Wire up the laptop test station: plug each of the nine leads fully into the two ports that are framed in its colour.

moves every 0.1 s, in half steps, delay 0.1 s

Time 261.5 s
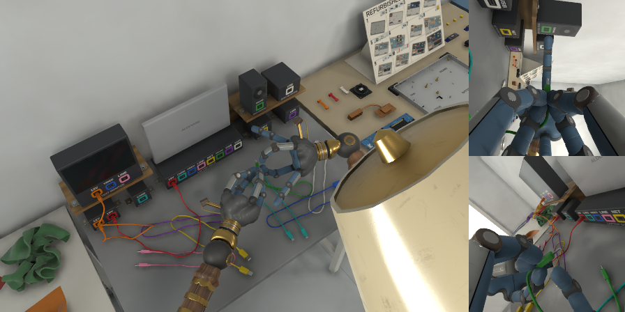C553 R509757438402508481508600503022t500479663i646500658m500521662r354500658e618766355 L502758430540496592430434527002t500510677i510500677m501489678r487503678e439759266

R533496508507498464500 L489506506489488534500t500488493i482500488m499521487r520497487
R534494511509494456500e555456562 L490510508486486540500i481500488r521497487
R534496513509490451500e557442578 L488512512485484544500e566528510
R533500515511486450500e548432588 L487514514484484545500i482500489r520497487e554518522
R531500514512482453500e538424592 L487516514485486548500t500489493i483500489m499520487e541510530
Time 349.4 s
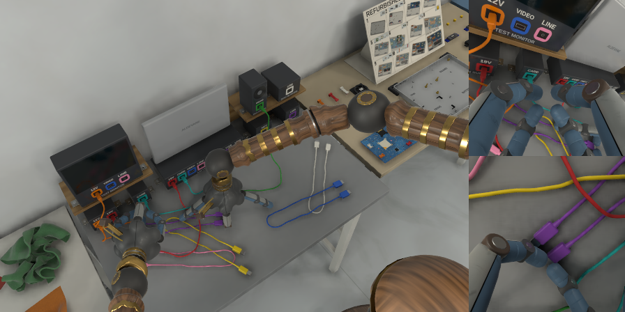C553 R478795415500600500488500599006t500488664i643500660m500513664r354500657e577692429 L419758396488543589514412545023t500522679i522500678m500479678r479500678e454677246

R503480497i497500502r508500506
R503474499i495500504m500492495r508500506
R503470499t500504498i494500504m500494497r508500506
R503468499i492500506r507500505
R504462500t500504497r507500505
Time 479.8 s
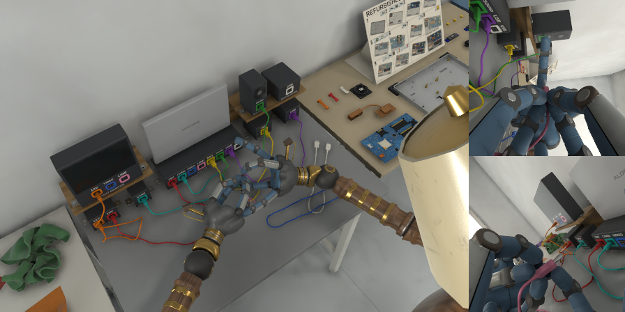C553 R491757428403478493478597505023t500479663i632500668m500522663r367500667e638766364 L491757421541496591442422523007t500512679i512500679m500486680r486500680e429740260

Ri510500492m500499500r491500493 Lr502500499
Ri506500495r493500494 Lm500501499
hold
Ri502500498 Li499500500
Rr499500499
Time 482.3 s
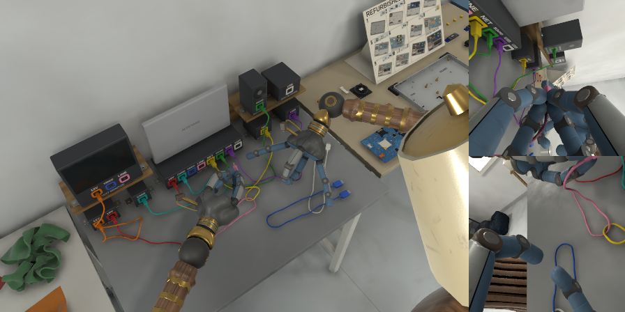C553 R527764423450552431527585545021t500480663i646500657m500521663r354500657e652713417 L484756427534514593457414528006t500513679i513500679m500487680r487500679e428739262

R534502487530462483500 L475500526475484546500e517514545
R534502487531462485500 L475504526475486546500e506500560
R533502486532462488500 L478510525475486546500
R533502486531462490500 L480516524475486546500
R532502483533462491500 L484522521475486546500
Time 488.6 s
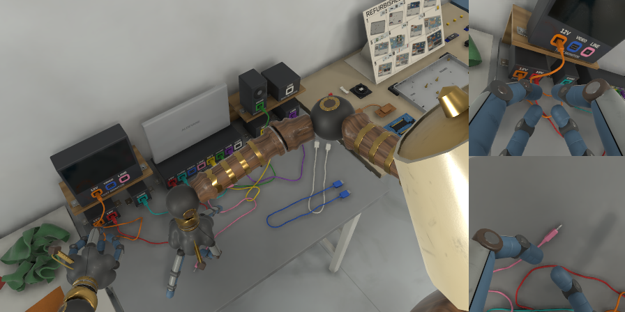C553 R457778376500600500411500545021t500480663i646500657m500521663r354500657e551684417 L391758378488544589514412545025t500522679i522500679m500478679r478500679e409688219

R496554480
R499556488
R502550495
R503536499
R503524499
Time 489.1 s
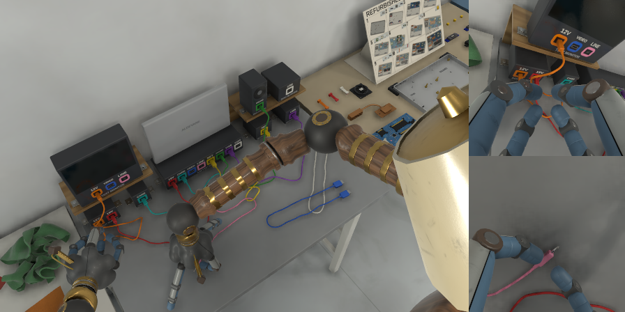C553 R456793372500600500411500545021t500480663i646500657m500521663r354500657e548692413 L391759378488544589514412545025t500522679i522500679m500478679r478500679e409688219

R502514501
R503506499
hold
R503500499m500499500
Rt500502500m500498500
Rt500505500m500495500
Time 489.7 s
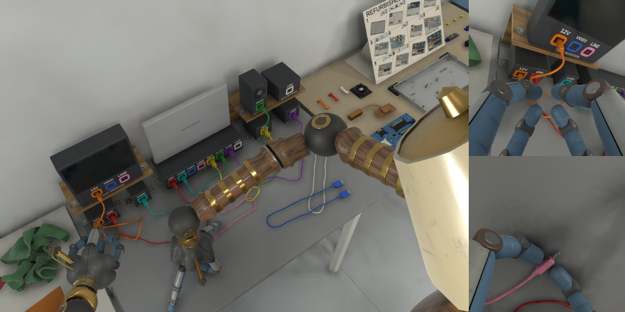C553 R456796372500600500411500545020t500480662i646500657m500520662r354500657e548694412 L391759378488544589514412545025t500522679i522500679m500478679r478500679e409688219

hold
R503500499t500504501m500496501
Rt500504501m500496501
Rt500504501m500496501
Rt500499500m500499500
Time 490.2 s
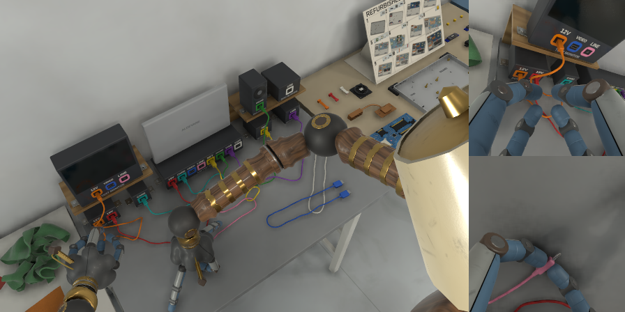C553 R456796372500600500411500545007t500487663i646500657m500514663r354500657e548694412 L391758378488544589514412545025t500522679i522500679m500478679r478500679e409688219

Rt500501498i499500502m500497497r501500502
Rt500504496i495500505m500494494r506500505
Rt500506496i492500506m500492494r507500506
Rt500505497i492500506r511500509
Ri492500506r508500506
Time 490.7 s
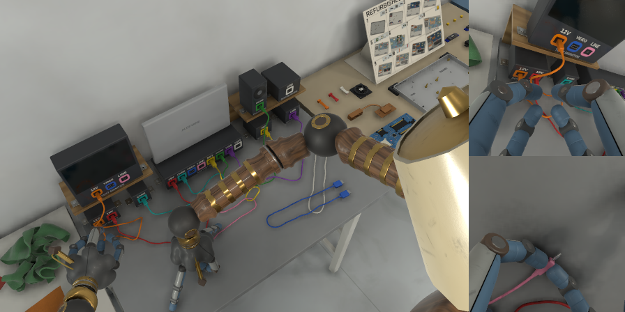C553 R456796372500600500411500545005t500488662i639500663m500513661r362500664e548694412 L391759378488544589514412545025t500522679i522500679m500478679r478500679e409688219

R503500499i492500506r508500506
hold
Ri492500506m500493496r506500504
hold
hold
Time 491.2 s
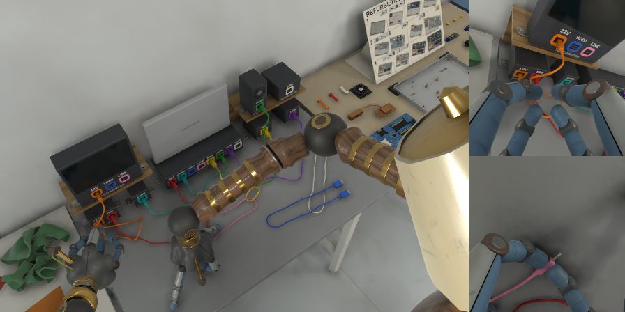C553 R456795372500600501411500545005t500488662i637500665m500513662r365500667e547693412 L391758378488544589514412545025t500522679i522500679m500478679r478500679e409688219

R503498499
R503490499t500505497i492500506r505500503
R503484499i492500505
R503478499i492500505
R503468499
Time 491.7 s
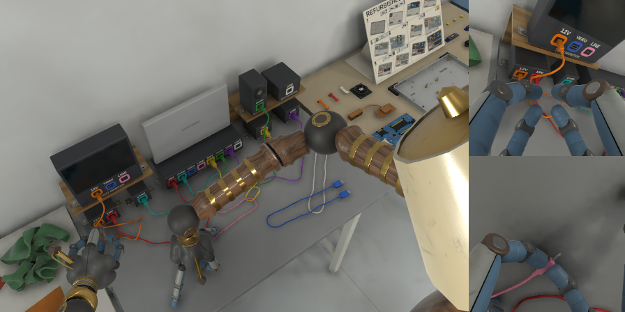C553 R456793372500600500411500545005t500488662i629500671m500513662r375500674e548692412 L391759378488544589514412545025t500522679i522500679m500478679r478500679e409688219

R503458499i494500504m500492495
R503454499
R502456501
R500464500i500500499e497492501
R503476497
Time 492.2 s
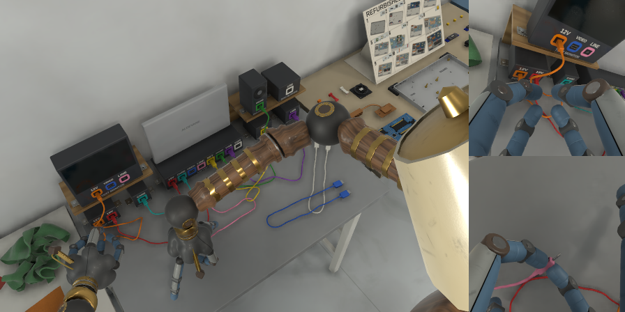C553 R456782372499600500411499545005t500488662i622500675m500513662r377500675e548686415 L391758378488544589514412545025t500522679i522500679m500478679r478500679e409688219

R503488497i501500499
Ri496500502
hold
R502498501
R504494502t500506495i498500501m500491493r493500496
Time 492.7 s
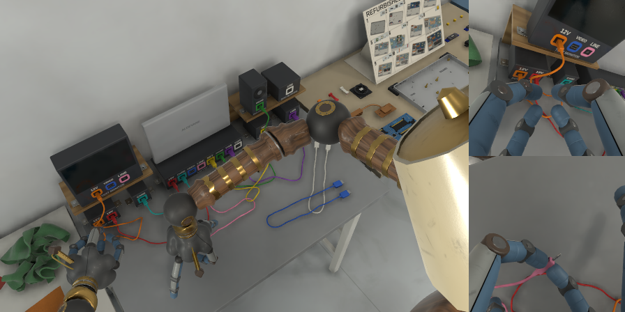C553 R456780372500600500411500545005t500488662i619500676m500513662r377500675e549686415 L391758378488544589514412545025t500522679i522500679m500478679r478500679e409688219

R506478505t500510492i499500500m500485489
R509460509499504497500i499500500m500484488
R516454518493516490500t500510492i498500500r497500498
R523460528489528482500
R523468532484536477500i499500501
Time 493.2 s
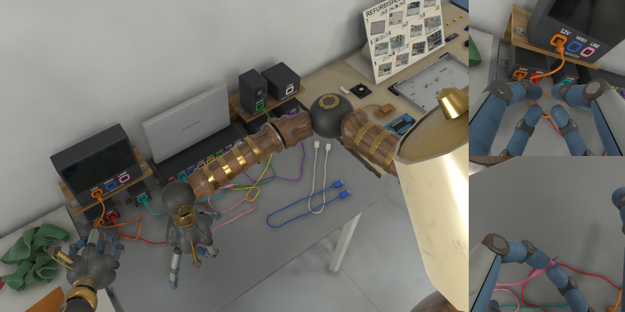C553 R459772375505600497415506552004t500489662i616500676m500512662r372500672e550682417 L391758378488544589514412545025t500522679i522500679m500478679r478500679e409688219

R521474531481542478500
R523480532479544479500
R525482533477542479500
R526484536475542482500
R527486536474542484500
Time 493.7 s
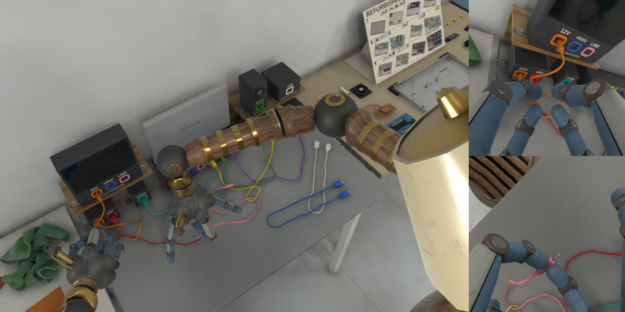C553 R465766384519594472445534577004t500489662i616500677m500512662r373500672e553684419 L391759378488544589514412545025t500522679i522500679m500478679r478500679e409688219

R529486537472542485500
R529488537472542490500 L506498501
R530490540470542493500 L521498507503500497500
R533492539469542495500 L537496515506500492500
R535490540469542497500 L554498522508500482500
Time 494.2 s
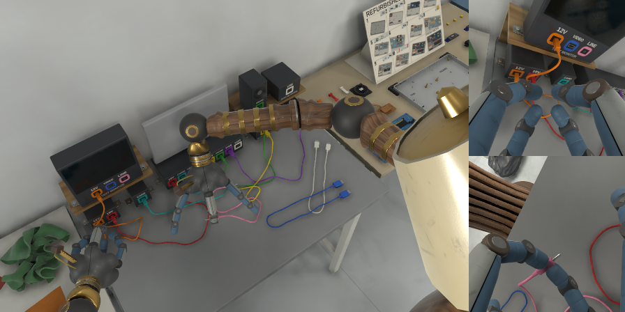C553 R472762395508578438487562577004t500489662i616500677m500512662r373500672e570694425 L395758380490542590511410543025t500522679i522500679m500478679r478500679e410692219

R535492540470542499500 L568498529512500473500
R532494541469542501500 L583498535514500469500
R533494539470542504500 L592496539515502467500e526582516
R535494540471544507500 L596498539516502465500e532588521
R536496538469542510500 L598496540515502467500
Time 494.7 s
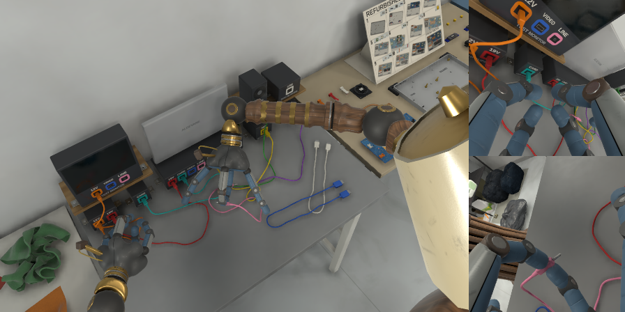C553 R480759406477557421514582555004t500489662i616500677m500512662r373500672e595708427 L418758391501531595483406531025t500522679i522500679m500478679r478500679e417711222

R533496534470542513500 L602496541514502469500
R531498534472542514500 L601498543514502469500
R531500534475542517500 L601498543513504471500
R530500531476544520500 L602498541511506470500
R527498528477544522500 L604498542511506470500
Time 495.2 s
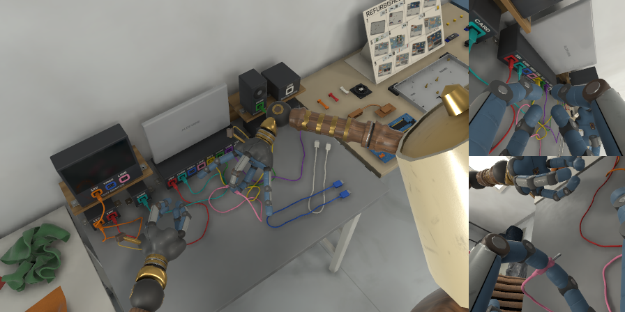C553 R486758416439530427518595525004t500489662i616500677m500512662r373500673e621728416 L446757403512517598457412521025t500522679i522500679m500478679r478500679e428733231

R525498527479542523500 L602500541512504468500
R523500526480542526500 L600500541512504468500
R520500524481542527500 L599498538510506472500
R516500523487538525500 L594500536507506479500
R514500522490532522500 L583500531505504485500
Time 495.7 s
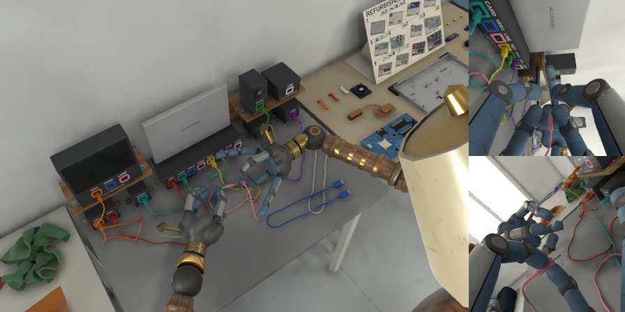C553 R491757424412504452502600504004t500489662i616500677m500512662r373500673e635747397 L471757414519504598437424515025t500522679i522500679m500478679r478500679e441749240

R504500520493524515500 L564500522e554544531
R495500515496514509500 L545500516
R495498506 L534500511500508500500
L529500509500514500500
L523500508500510500500
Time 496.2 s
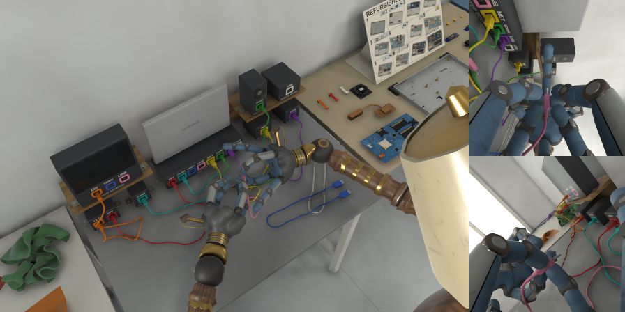C553 R491757429406492466492600500004t500489662i616500677m500512662r373500673e635757383 L486757420524502597434427517025t500522679i522500679m500478679r478500679e451758248

L522498505
L519496502
L515496500
hold
hold
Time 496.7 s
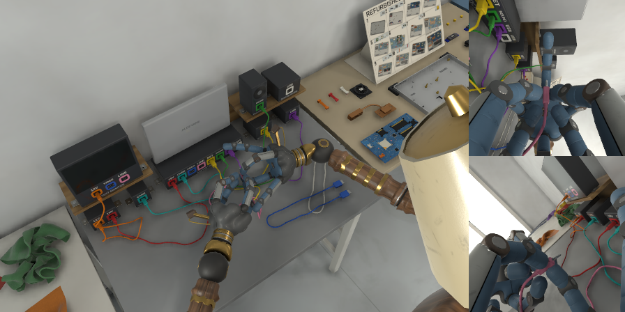C553 R491757428406493466492600500004t500489662i616500677m500512662r373500673e635757383 L491757422526502596434427519025t500522679i522500679m500478679r478500679e449757252

hold
L501500498
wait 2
R499498497
L499498497
R500498496
